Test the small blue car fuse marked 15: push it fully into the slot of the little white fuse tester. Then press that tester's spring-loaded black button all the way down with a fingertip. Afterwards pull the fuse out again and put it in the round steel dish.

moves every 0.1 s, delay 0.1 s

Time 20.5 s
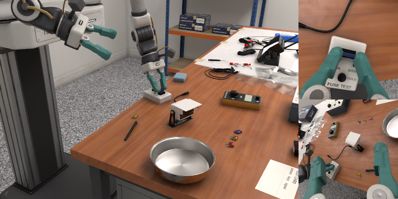C525 R479545428590542508492535407072e423451454 L512600486531588463426498433018e478478503

R502518521505499502460
R503531534508498503500
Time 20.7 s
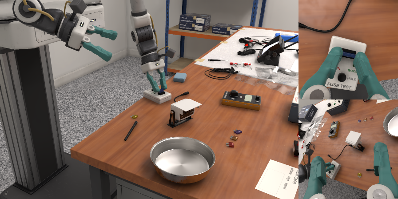C525 R480548432590543509492537408056e425452454 L512600486531588463426498433018e477478503

R504540543511498504460 L499499502
R504545548512498505468 L497497505502500501500
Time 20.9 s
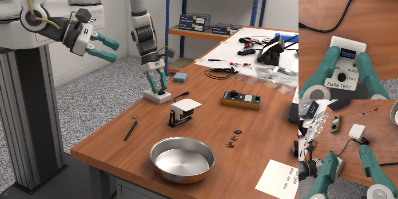C525 R481558442588544515492545411032e432457452 L512600486531588464426498433025e477478503

R502545548512499505500 L494495509504500503500
R498545548512498505500 L494495517506500505500
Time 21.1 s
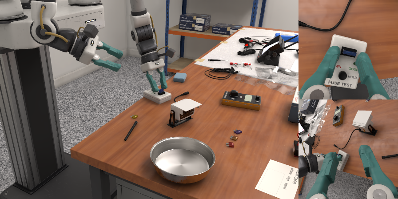C525 R482565448587545518492550414032e439463451 L511599487529589466426499433025e477477503

R496544547512498505500 L496497522507500505500
R495537539510498504500 L498501520506500504500
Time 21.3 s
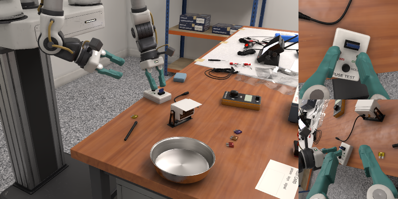C525 R481573458586546523491557418032e446471450 L511598492526592470426499433025e478475506

R497527529507499503500 L499504513504500503500
R497515516504499502500 L499505507
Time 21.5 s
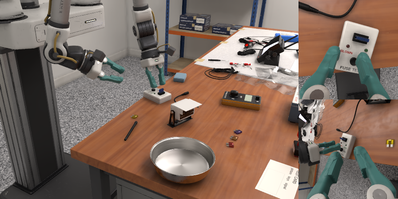C525 R481580465584547527490562422000e450478450 L511600495524593473426500433025e480475507

R498505507502500501500 L499505502
L499505501
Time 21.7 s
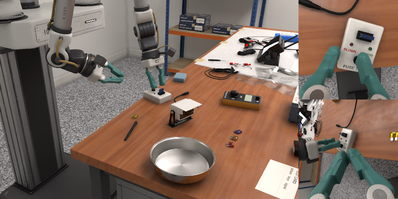C525 R481581465584547527490562423000e451479450 L511600495524593473426500433025e480476507

R499499500 L500504500
hold
